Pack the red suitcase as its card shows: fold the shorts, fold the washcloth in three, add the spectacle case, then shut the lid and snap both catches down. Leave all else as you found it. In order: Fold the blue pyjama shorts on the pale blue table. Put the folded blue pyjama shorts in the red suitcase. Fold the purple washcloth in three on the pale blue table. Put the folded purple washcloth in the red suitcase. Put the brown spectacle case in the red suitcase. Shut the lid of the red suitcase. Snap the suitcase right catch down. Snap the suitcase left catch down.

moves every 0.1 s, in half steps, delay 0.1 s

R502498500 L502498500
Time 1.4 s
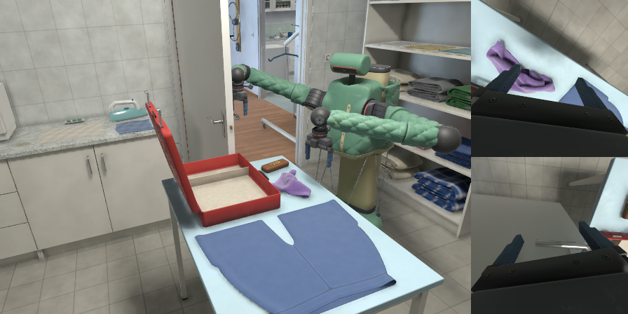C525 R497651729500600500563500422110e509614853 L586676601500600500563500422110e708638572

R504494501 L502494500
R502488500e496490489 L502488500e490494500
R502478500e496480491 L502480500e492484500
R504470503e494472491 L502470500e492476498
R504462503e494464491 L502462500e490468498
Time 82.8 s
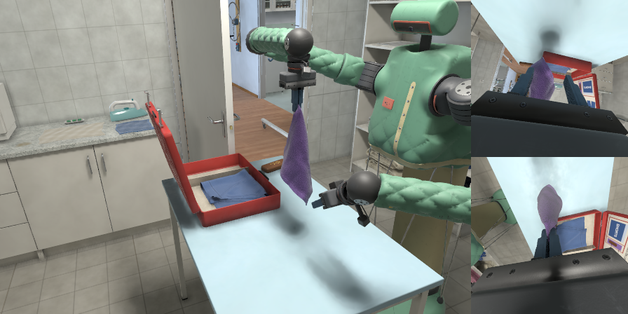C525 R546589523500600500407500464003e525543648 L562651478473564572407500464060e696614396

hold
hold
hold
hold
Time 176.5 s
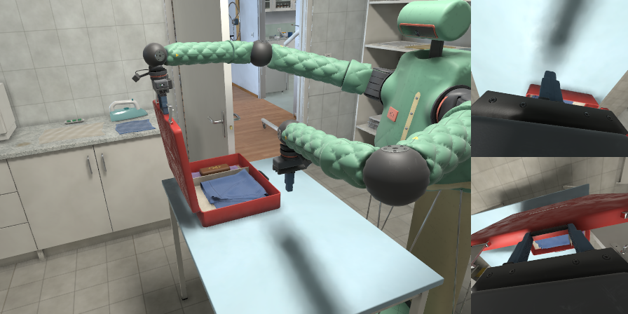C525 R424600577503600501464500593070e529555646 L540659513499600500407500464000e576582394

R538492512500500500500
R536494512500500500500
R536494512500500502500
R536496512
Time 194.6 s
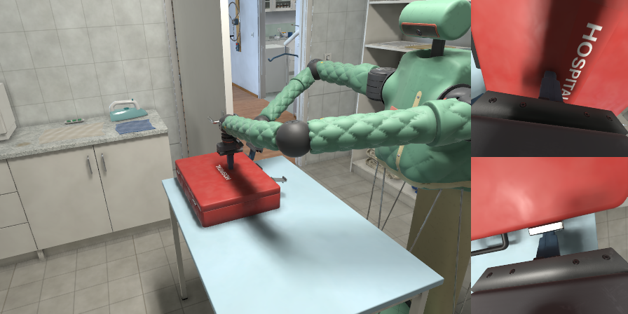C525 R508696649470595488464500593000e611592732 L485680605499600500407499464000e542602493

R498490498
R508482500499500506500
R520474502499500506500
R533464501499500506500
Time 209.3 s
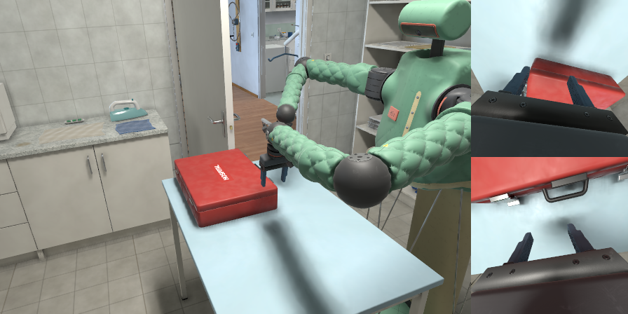C525 R541672609485599494464501593078e594588725 L530664536494598518407501464084e565593408

R507466546504500493510 L563488454511500504509
R506466548506500493500 L563490452511500504500e556510436
R504466548506500493511 L563492452509500504508e558508436
R503468546504500493500 L563492454510500502500e559508441
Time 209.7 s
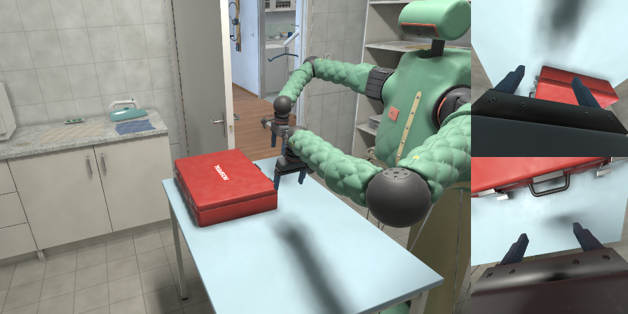C525 R542664619490599496464500593098e605588730 L543662526490596526407501464101e577595392

R502470547504500493507 L562494456510500502506
R503472544504500493500 L557496461510500502500
R503474535503500495503 L548496467507500504503
R503482525 L536498475505500503500
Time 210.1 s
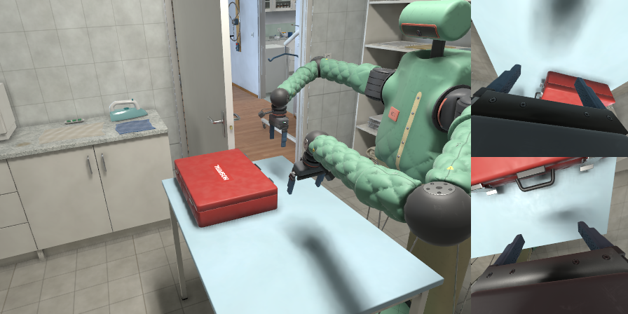C525 R542658629496600498464500593110e614589733 L555661518488594533407501463110e591596379

R502488519500500498500 L526498483504500501500
R502494509500500498500 L512498490
hold
L502500498
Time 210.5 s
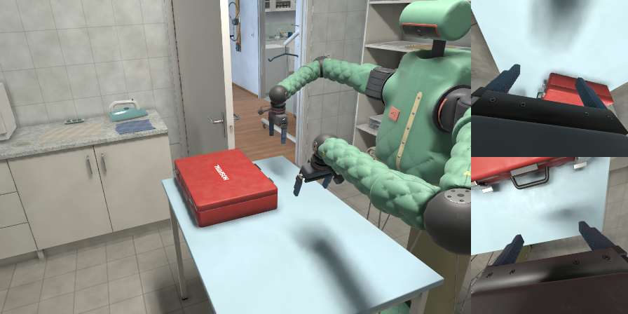C525 R543656632497600499463500593110e618590734 L559661515487593535407501464110e598598374

hold
hold
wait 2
R503496496
hold
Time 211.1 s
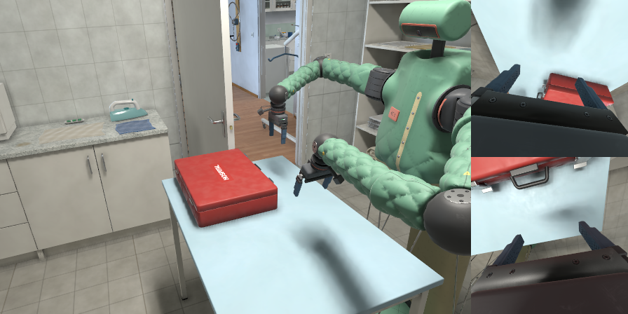C525 R543657632497600499463500593110e618589734 L559661515488593535407501464110e598598374

hold
hold
hold
hold
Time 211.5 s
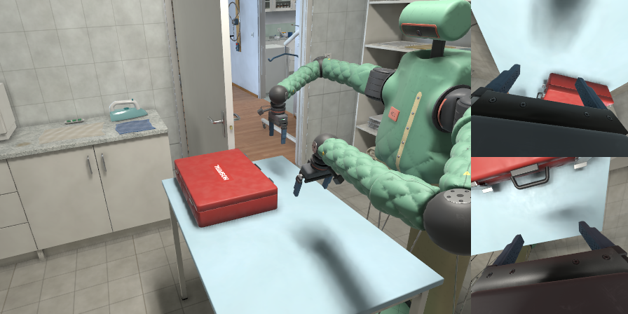C525 R543656632497600499464500593110e618589734 L559661515488593535407501464110e598598374

hold
hold
hold
hold
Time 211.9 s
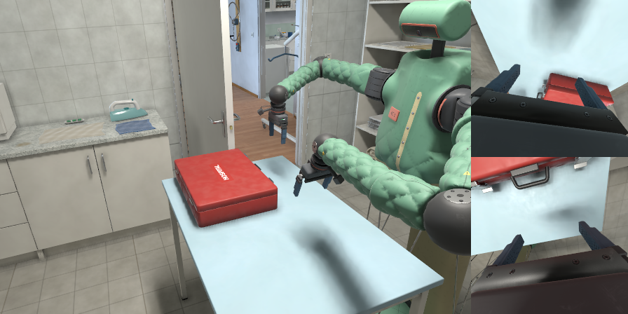C525 R543656632497600499464500593110e618589734 L559661515488593535407501464110e598598374

done
